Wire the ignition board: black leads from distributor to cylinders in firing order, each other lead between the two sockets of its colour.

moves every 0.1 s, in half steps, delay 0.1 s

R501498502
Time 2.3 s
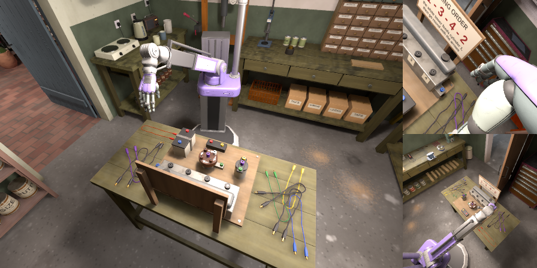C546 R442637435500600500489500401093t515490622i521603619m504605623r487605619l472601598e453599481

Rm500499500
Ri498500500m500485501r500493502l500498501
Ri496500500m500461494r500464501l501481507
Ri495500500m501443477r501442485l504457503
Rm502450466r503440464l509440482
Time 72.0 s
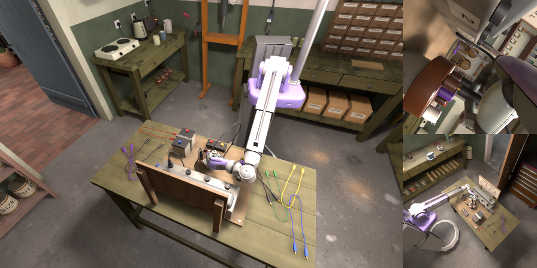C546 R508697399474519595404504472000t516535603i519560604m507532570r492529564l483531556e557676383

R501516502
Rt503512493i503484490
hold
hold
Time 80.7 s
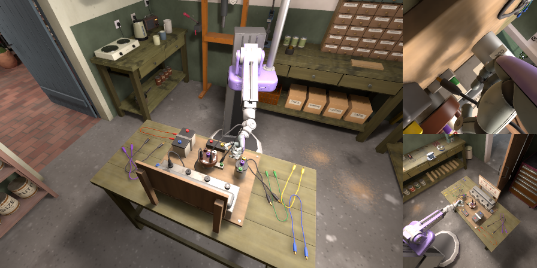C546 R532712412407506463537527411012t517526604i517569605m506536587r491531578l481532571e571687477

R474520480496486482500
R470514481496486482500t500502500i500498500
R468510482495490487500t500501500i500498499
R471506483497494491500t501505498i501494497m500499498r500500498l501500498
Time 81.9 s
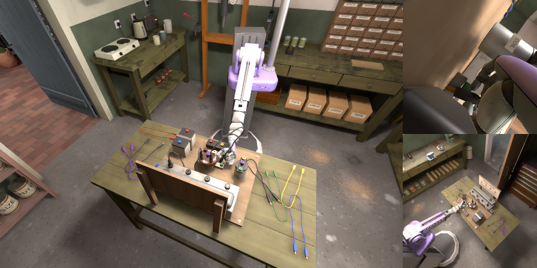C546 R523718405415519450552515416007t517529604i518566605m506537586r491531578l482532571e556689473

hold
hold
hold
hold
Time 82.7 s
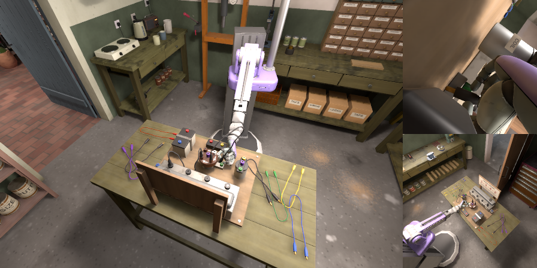C546 R523718404415519450553515416006t517530604i518565605m506537586r491531578l482532571e556689473

R498498501t500499500i500495500
R506486506i501495499
R515476512t501501499i501497498r500500499
R520470514t501509496i502493495m500498497r500499496l501500497
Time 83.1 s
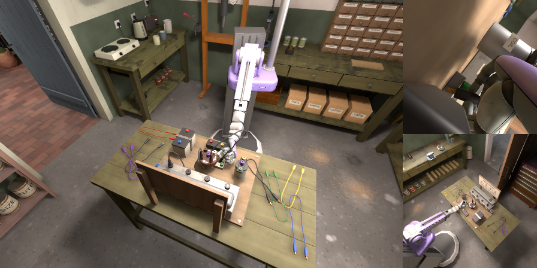C546 R523717405415519450552515416003t517530604i519559605m506537586r491531578l482532571e556689474

R517470513t501514493i502489492m500498496l502499496
R509480507t501513494i502488493m500498496r500499496
R503494503t501513494m500498496r500499496l502499496
Rm500498496r500499496l501499496
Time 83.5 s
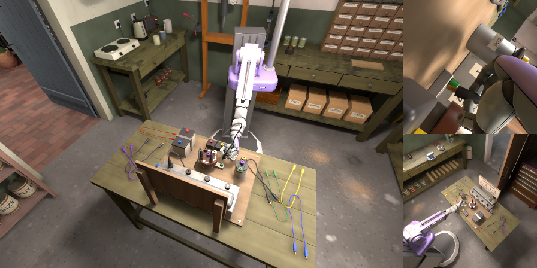C546 R526712407415519450552515416000t518534604i519559604m506534582r492530574l483531566e559684476

Ri502488492m500499496r500499496l501499496
Ri502487492m500499496r500499496l501500496
Rm500499496r500499496
Rt502512492m500499496r500499496l501500498
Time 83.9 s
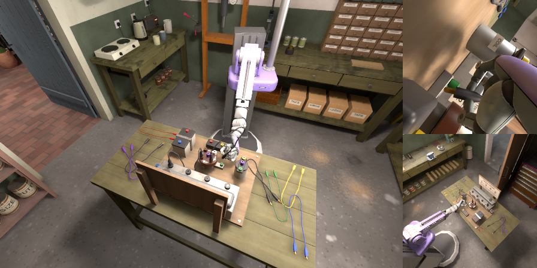C546 R526712407415519450552515416000t517534605i523559604m507533577r492529570l483530561e559684476

Rm500499496r500499496l500500498
hold
Rm500500497r500500496l500501499
hold
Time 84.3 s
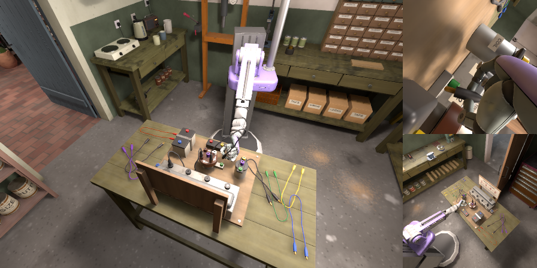C546 R526712407415519450552515416000t517534605i522559604m507532573r492528567l483530558e559684476

hold
Rt503512492m500501498r500501498l501501499
hold
hold
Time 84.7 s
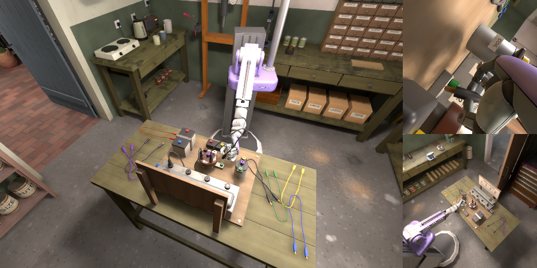C546 R526712407415519450552515416000t518534605i522559604m507532570r492529565l483531557e559684476

hold
hold
hold
hold
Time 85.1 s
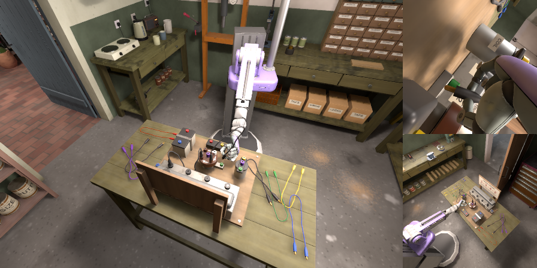C546 R526712407415519450552515416000t518534605i522559604m507533570r492529564l483531556e559684476

hold
hold
hold
R498480501501498497500
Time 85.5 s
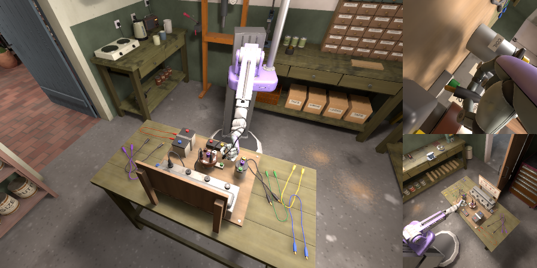C546 R526712407415519450552515416000t518534605i522559604m507533570r492529564l483531556e559684476

R494464502506496494500
R491458503512492487500
R484458503516486479500
R482460502519484476500
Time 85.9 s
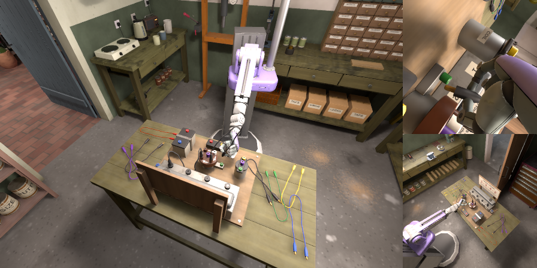C546 R525706407419528448558516420000t519534605i522559604m507533570r492529564l483531556e557677477

R482460502519482476500t503513492r499500498
R482462504518480474500
R482460504518480474500
R476456504519478476500
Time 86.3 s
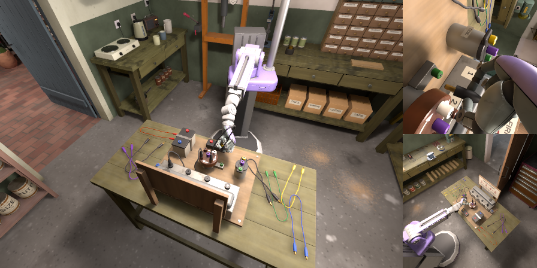C546 R522698408434550443571515431000t519534605i522559604m507533570r492529564l483531556e545662476

R468452505515478478500
R450440509508480480500
R434432513497484486500
R427436515484494497500
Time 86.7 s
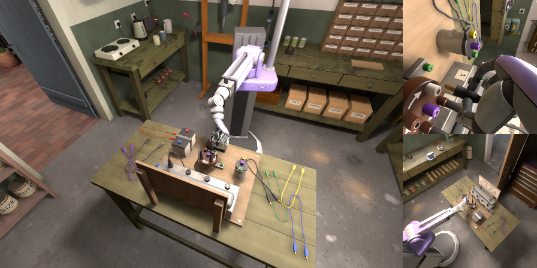C546 R514687409452563439583509444000t520534605i522559604m507533570r492529564l483531556e530649474

R427446515475506507500
R429452510471514513500
R432458501471518514500
R430458482473518514500
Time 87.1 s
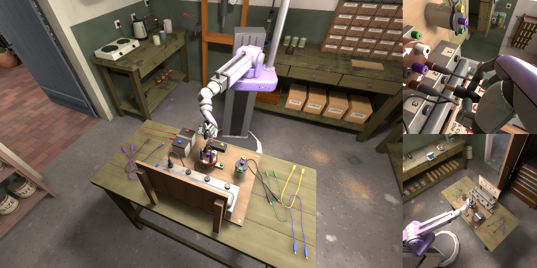C546 R498675411447549431580502440000t520534605i522559604m507533570r492529564l483531556e518645480

R427460462475516513500
R436468438478510510500
R448478419482504504500
R458490407487500498500
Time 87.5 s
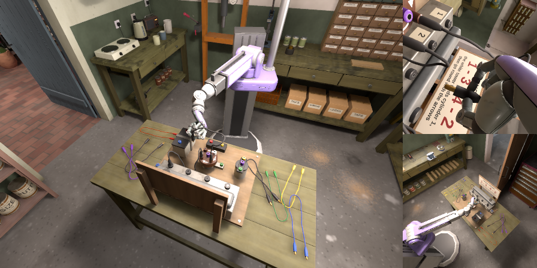C546 R484667401437533430574497433000t520534605i522559604m507533570r492529564l483531556e510646475

R468504405490496495500
R487532415490492489500
R502556434490490484500t499514492r500500499
R502562457492492490500
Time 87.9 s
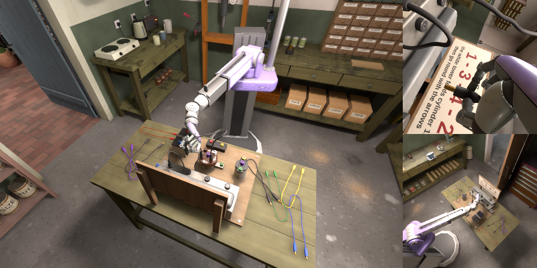C546 R478671381442531425576487436000t519534605i522559604m507533570r492529564l483531556e501651458

R495552479
R495528493
hold
hold
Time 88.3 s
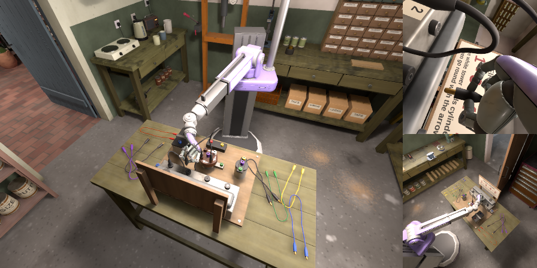C546 R477680377444531423577484438000t516535605i522559604m507533570r492529564l483531556e498661452

hold
hold
hold
R501510502501500497500
R501524502502500495500
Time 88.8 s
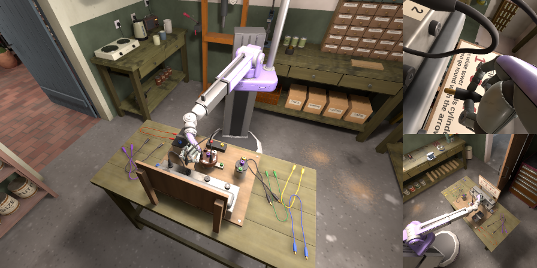C546 R478680377444531423577484438000t516535605i522559604m507533570r492529564l483531556e498661452

R501536502502500493500
R501542504501498491500
R501538504
R501530502501500497500
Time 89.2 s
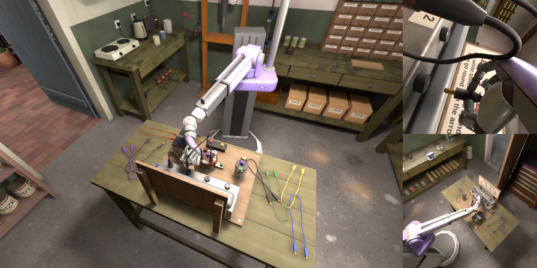C546 R478687377447534423576481438000t516535605i522559604m507533570r492529564l483531556e497667452

R501520502
R501512502
R501510502
R501510502
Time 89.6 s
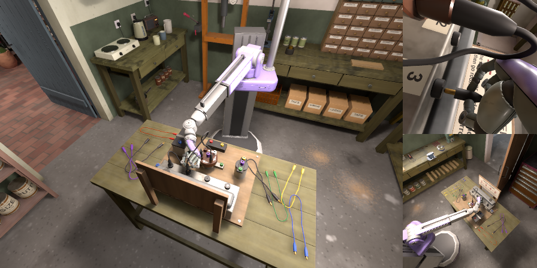C546 R478693377447536423576480438000t516535605i522559604m507533570r492529564l483531556e497671452

hold
hold
hold
hold
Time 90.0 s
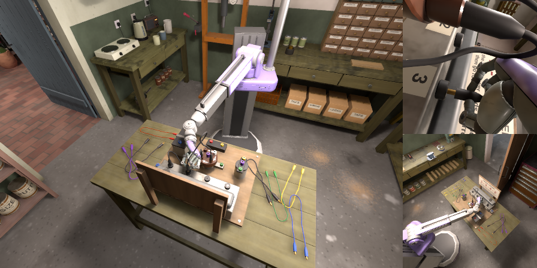C546 R478694377447536423576480438000t516535605i522559604m507533570r492529564l483531556e497672451

hold
R499502503t504516489i500484489
R499506503t504517488
R498510501i501483488
R498512501
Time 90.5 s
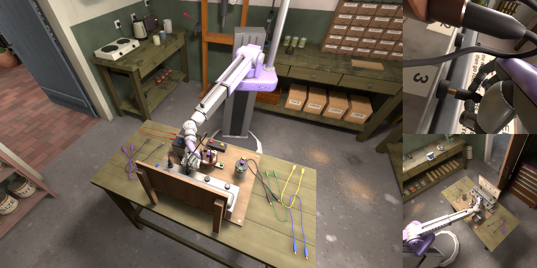C546 R478694377447536423576480438000t515535605i520559604m507533570r492529564l483531556e497673452

R498514501i503483489
R498512501
R498512501
R497516499
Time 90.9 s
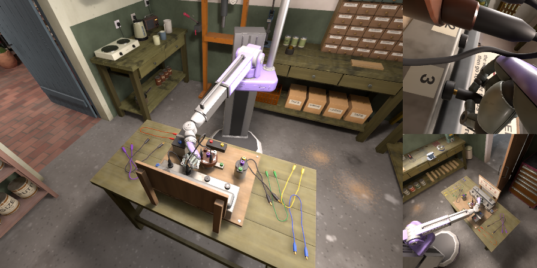C546 R478696377447536423576480438000t515535605i519559604m507533570r492529564l483531556e496675451

R497518499
R497520499
R496514499
hold
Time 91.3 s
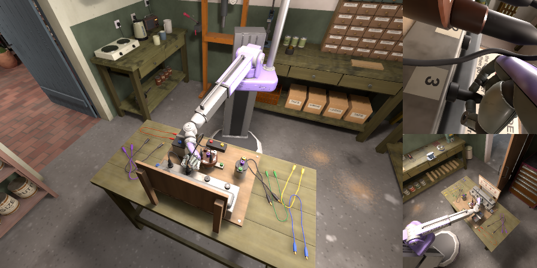C546 R478698377447536423576480438000t513535605i519559604m507533570r492529564l483531556e496676451

hold
R497502499
R498494501t506517490l500500501
R498494501t505512492i502489493m500500503r500500503l501499504
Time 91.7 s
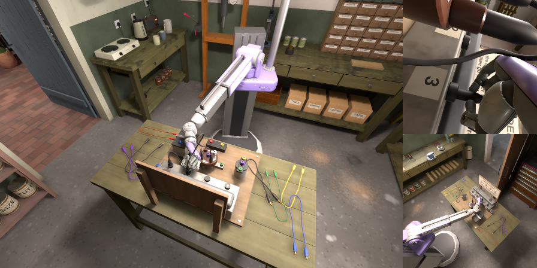C546 R478698377447536423576480438000t514535605i519559604m507533570r492529564l483531556e496676451

Rt503501497i500500499m500502510r500499506l501499507
Rt502494499i499508501m500502511r499501509l500501512
Rt503493499i499509502m500501507l499501508
Rt501492501i498508502m500501503r500501504
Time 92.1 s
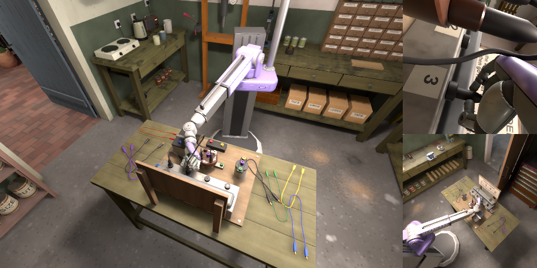C546 R478697377447536423576480438002t516532604i518564604m507534580r492529573l483531564e496675452

Rt501496500i499503501m500501503r500501503l500501503
Rt500499500r500501503l500501504
R503496503t500499500i500501500m500501503l500502505
R512482515t499496500i499504499m500501503r500501502l500501503
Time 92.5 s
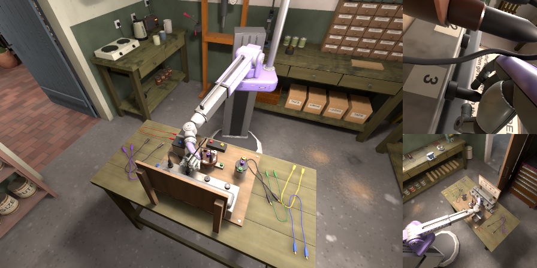C546 R478697377447536423576480438011t517526604i517569606m507535583r492531577l482532569e496675452

R521464529502498499500t499494501i499506500
R523452547510492499500m500501502
R522448562518484496500r500500499
R519452565526480495500
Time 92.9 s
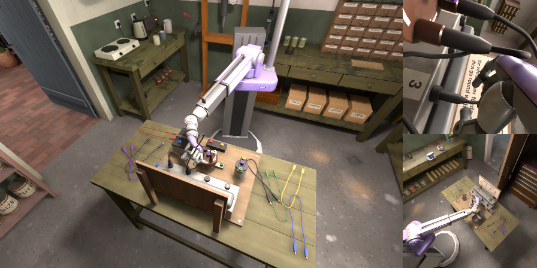C546 R482690384450540423578483440020t517521605i517575606m507536586r492531579l482532571e499668457

R517460560532482495500
R519462559534484494500
R524464562534486494500
R530470566536488494500
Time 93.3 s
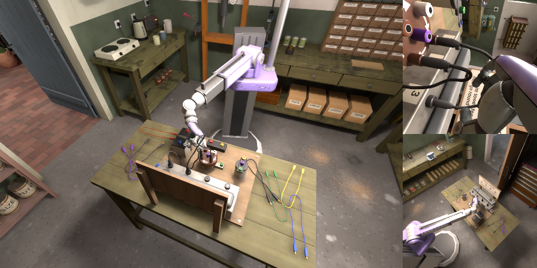C546 R487682398462559428585492448020t516520605i517575606m507536586r492531578l482532571e497652464

R537476568538488493500
R546490571537488491500
R553506572535488490500
R555520572535486490500
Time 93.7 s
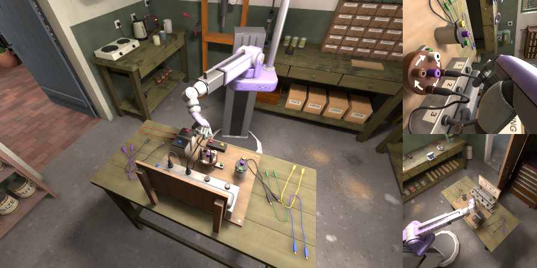C546 R495679413471578444589501455020t516520605i517575606m507536586r492531578l482532571e500639470

R557530571535486490500
R553534566536486487500
R545532556534486488500
R537530544535484490500
